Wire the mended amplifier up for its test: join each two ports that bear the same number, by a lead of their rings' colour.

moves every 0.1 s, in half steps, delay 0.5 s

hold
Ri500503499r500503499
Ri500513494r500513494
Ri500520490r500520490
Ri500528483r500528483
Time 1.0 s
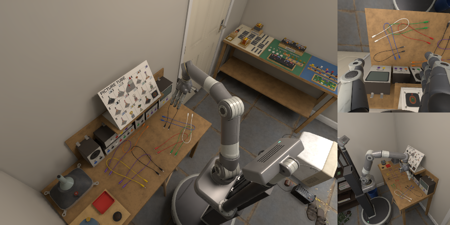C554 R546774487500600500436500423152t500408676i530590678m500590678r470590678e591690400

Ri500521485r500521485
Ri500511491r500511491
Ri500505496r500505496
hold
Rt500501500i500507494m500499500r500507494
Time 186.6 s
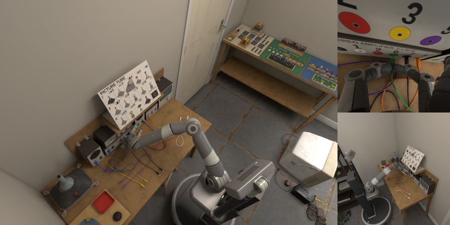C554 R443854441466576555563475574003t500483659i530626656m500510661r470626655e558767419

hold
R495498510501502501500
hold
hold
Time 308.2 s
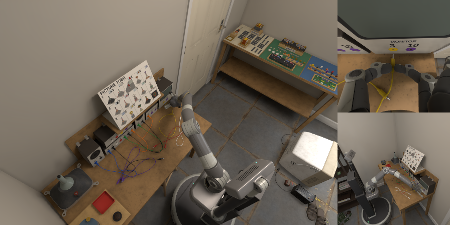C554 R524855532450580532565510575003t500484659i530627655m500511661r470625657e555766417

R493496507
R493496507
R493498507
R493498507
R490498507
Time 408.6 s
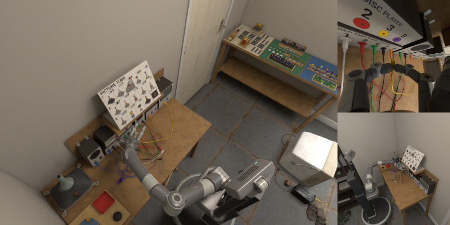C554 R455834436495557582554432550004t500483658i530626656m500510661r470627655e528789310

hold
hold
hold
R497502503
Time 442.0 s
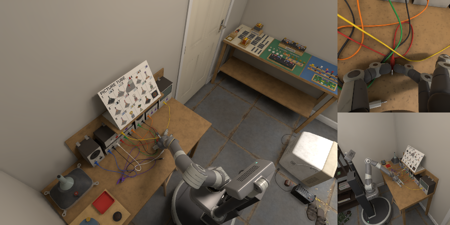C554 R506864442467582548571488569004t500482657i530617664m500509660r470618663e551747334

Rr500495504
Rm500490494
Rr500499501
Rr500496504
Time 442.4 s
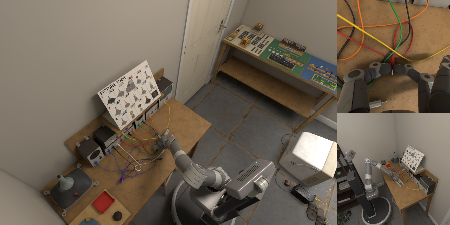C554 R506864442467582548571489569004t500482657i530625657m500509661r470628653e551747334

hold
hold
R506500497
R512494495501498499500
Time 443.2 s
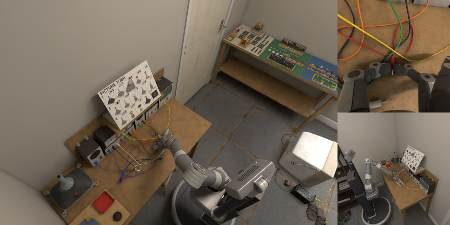C554 R506864442467582547571489569004t500482657i530626656m500509661r470620661e551747334

R564488498500470500500
R565490508499468501500
R565494514500466500500
R564498520499466499500
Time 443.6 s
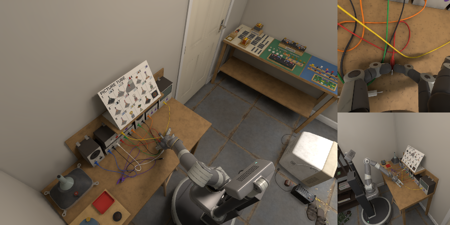C554 R512861440464581546567488573004t500482658i530626656m500509661r470619662e559741336

R553500519499472499500e551488559
R540500517500478500500e522498536
R533500513500480500500e500502524
R535498514499482499500e482504522
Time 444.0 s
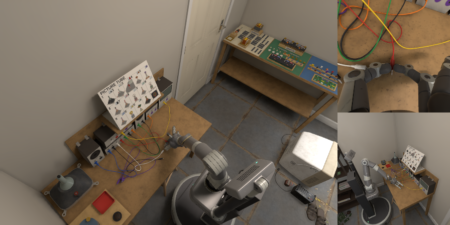C554 R526858440455581537549488586004t500482658i530626656m500509661r470618663e577731349

R536500519499482499500e461508522
R536502519500482500500e446514527
R536502521500480500500e441520533
R543502526500478500500e434526547
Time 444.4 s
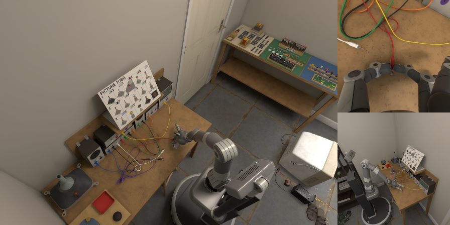C554 R537858444447581526528488595004t500482658i530626656m500509661r470618663e589728362

R547504530499476501500e437532561
R550506533497476500500e449536571
R551506535499476499500e473532577
R547508533500476500500e491526576
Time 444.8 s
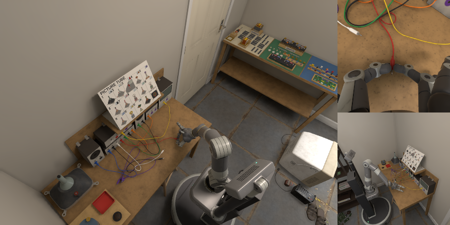C554 R545857447445581518514488598004t500482658i530626656m500509661r470618663e582730367

R544514530499480501500e500526571
R530518521500488500500e499522552
R515518511e496514528
R506512503
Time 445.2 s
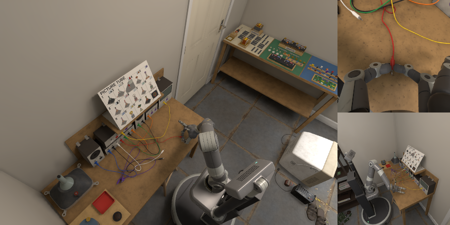C554 R555858454442581507496488599004t500482658i530626656m500509661r470618663e569736379

hold
hold
hold
Rt500504498m500492496r500504497
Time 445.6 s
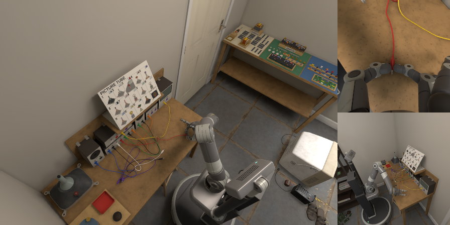C554 R564861460442581498482489598004t500482658i530626656m500509661r470618663e568742394

Rt500501499m500497498r500501499
R500498500t500499500m500501500r500499500
Rt500498500m500502500r500499501
Rt500496500m500504500
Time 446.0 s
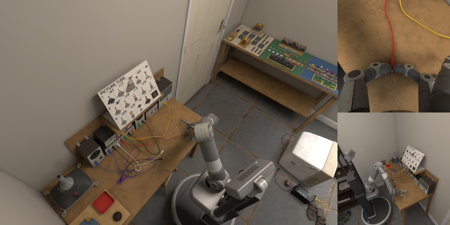C554 R565863460442581499482488598004t500482658i530626656m500509661r470618663e568743395

Rt500492500m500511500r500502499
Rt500495500i500499501r500503497
Rt500499500r500504497
Rr500505496
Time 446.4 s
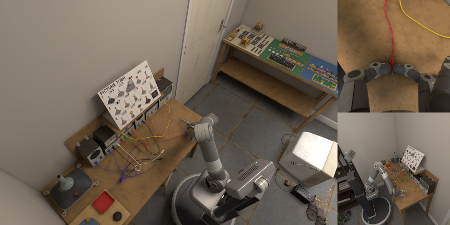C554 R564863460442581499482488598004t500481658i530626656m500509661r470619662e568743395

hold
hold
Rr500502498
hold
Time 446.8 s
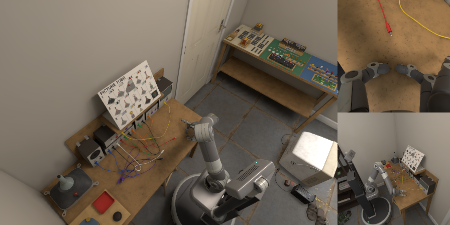C554 R564862460442581499482488598016t500477658i530626656m500516660r470620662e568743395

R500494500
R500484500r500503497
R500470500
R500460500
R500454500
R500456500
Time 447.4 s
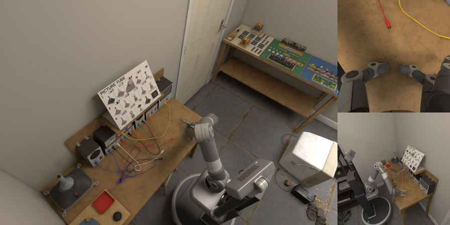C554 R564862460442581499482488598020t500477658i530625656m500521661r470623659e568743395

R500466500
R500480500
R500492500
hold
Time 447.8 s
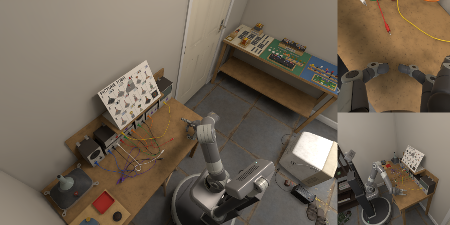C554 R564856460442581499482488598020t500477658i530625656m500521661r470622659e571739391

hold
R496488498500504500500e499498487
R492476500500510500500e506490471
R487478498500518497500e520482457
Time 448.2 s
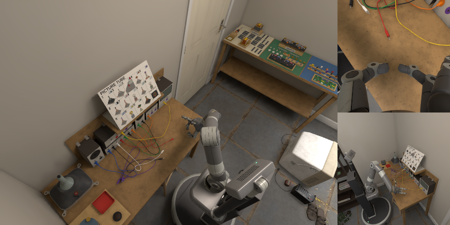C554 R565849460442582499482488598020t500477658i530625656m500521661r470622659e575736386

R486484499499526496500e523478449
R483484499500528497500
R482488498500528497500
R482494498500528497500e491496451
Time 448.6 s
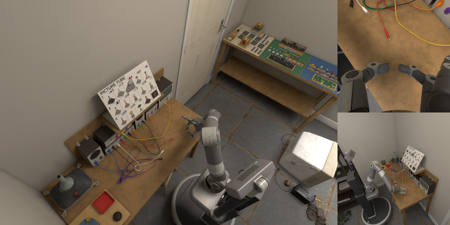C554 R564848460442581500483488598020t500477658i530625656m500521661r470622659e575736384

R482496498499528496500e450510454
R480496496499528496500e424522453
R478496496500534497500
R473496495500544497500e422532430
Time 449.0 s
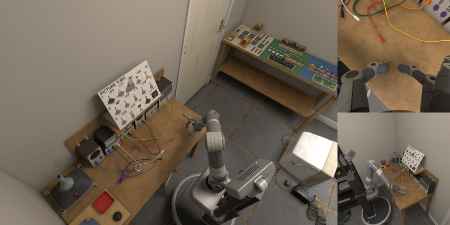C554 R561844460444583509500489599020t500477658i530625656m500521661r470622659e579732374

R469496493500552497500e436534418
R466496490499556499500e446538411
R466498490499556499500e451542414
R466500490500554500500e454546420
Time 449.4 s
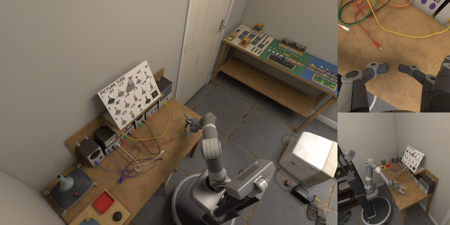C554 R558842460449584519519489598020t500477658i530625656m500521661r470622659e570733364

R468500492500554500500e455550427
R471502489500552500500e459554435
R471502489501552499500e459558443
R471502489501552499500e457562450
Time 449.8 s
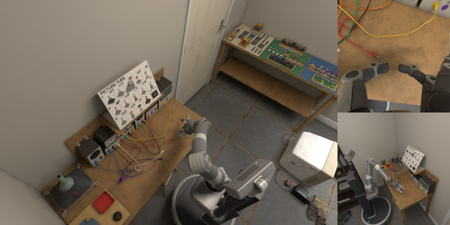C554 R551841459463585537556489582020t500477658i530625656m500521661r470622659e555741346

R468502489501552501500e456564458
R469502487501552501500e459566467
R469502487503556500500e459568476
R468502486503558500500e448584485
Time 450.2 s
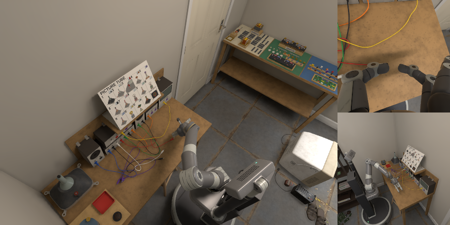C554 R545841457481586548584489552020t500477658i530625656m500521661r470622659e546752330

R468502486503558500500
R468506486503560497500
R468506486503562497500
R470506485503560497500
